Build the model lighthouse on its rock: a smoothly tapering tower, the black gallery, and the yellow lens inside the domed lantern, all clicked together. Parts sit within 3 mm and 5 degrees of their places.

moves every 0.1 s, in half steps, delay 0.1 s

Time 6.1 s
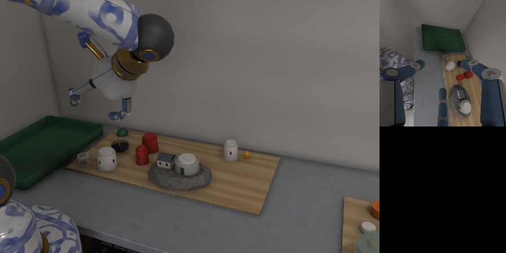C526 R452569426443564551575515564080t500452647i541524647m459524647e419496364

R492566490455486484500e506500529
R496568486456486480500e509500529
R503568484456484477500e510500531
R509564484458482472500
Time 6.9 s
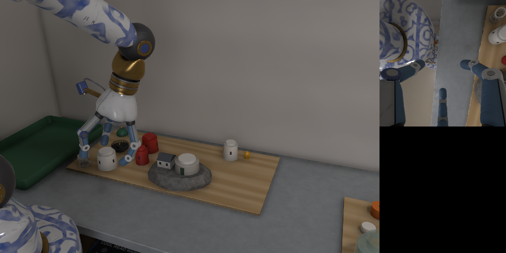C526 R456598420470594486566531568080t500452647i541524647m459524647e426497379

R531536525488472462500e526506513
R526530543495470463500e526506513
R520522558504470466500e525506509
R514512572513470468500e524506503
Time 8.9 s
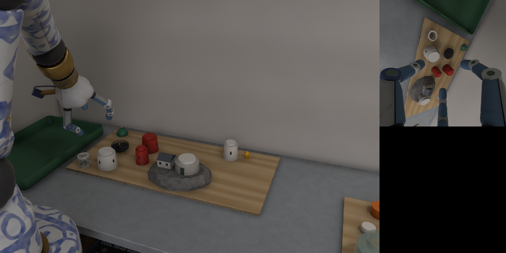C526 R436595465512586550548451573080t500452647i541524647m459524647e445501365

R493496502
R497498500501500501500
hold
hold
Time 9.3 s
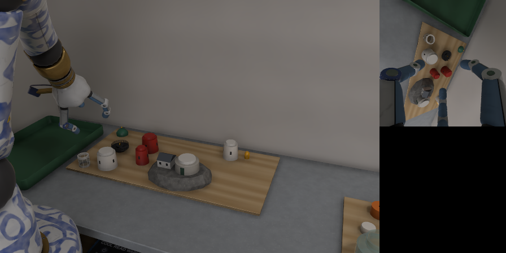C526 R434594465510585552548450572080t500452647i541524647m459524647e445502363

R505514507497500500500
R512530514494500500500
R517548520489498501500
R521558524484496499500e491500575
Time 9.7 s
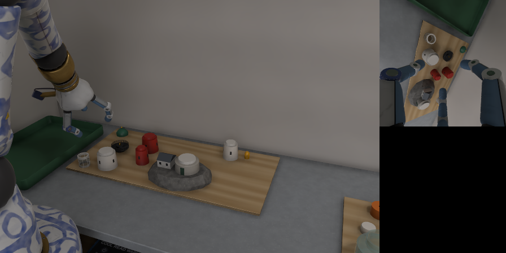C526 R435599467510586549548453574080t500452647i541524647m459524647e443501367

R521560527483496498500e517512580
R521558524483498498500
R516546518487500499500
R511532512
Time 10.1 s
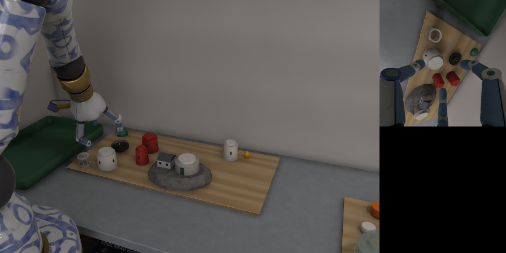C526 R440613472509592537546463581080t500452647i541524647m459524647e448504386

R504518504497500500500
R501508501
hold
hold
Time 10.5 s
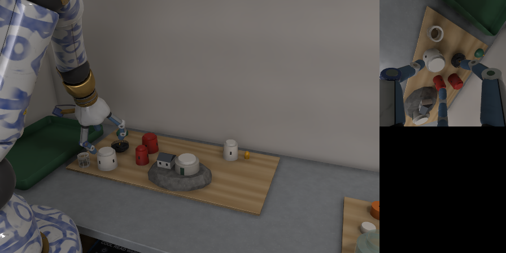C526 R441615473509593536546464581080t500452647i541524647m459524647e449505388

hold
R501516499t500505500i496497500m504497500
R501536499
R500550500t500505500i496497500m504497500
R499554499t500505500i495498500m505498500e503514541
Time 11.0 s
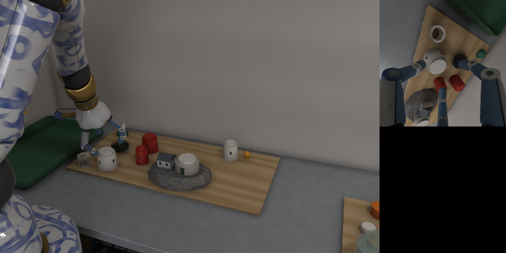C526 R441620472509593536546464581072t500456647i538522647m462522647e449507393

R499548499t500505500i495498500m505498500e503514535
R499536499t500505500i495498500m505498500e503512527
R500520500t500505500i495497500m505497500
R500510500t500505500i495497500m505497500
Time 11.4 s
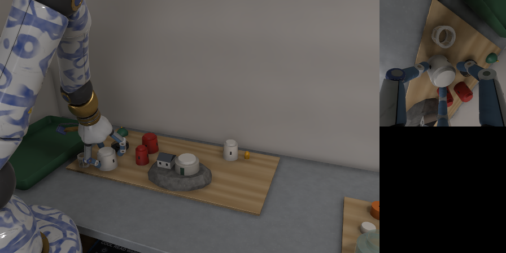C526 R441629472509593536546464581062t500461647i534520647m466520647e450509398

Rt500505500i495497500m505497500
R500500500t500501500i499499500m501499500
Rt500507498i490494497m510494497
Rt500515495i480488492m520488492
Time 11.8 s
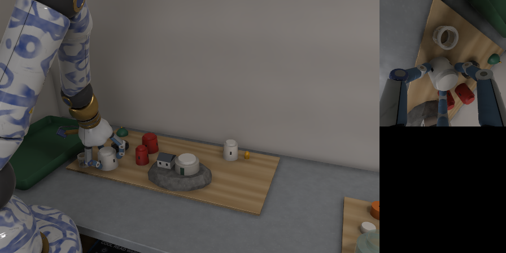C526 R441630472509593536546464581054t500465647i531518647m470518647e450510400

Rt500522492i473484487m527484487
Rt500521492
Ri474486488
hold
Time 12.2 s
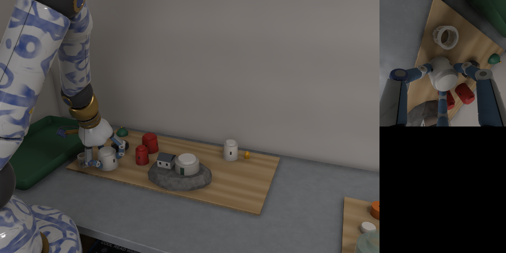C526 R441630472509593536546464581050t500467646i529517646m471516646e450510400

R500498500
R506482497
R515466495503502500500
R535452488506506500500
R551446482508510497500
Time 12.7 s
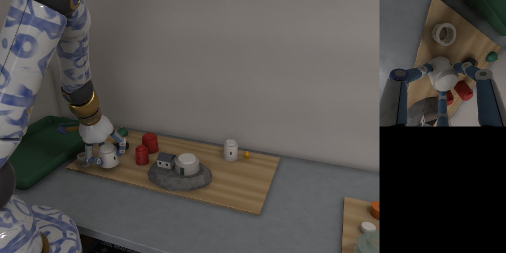C526 R442627472509593537547463581050t500467646i528517646m471516646e450508396

R568448475512514495500
R579452475515518495500
R587458476512520495500
R589464476507522495500
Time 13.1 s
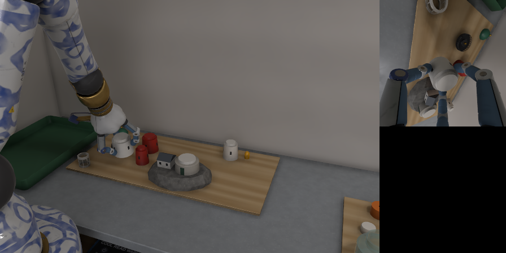C526 R456616467515589543553456572050t500467646i528517646m471516646e443502383

R592470476501524499500e517502464
R594474477496524502500e542512465
R598480478489522506500
R597486480483520509500m527486488
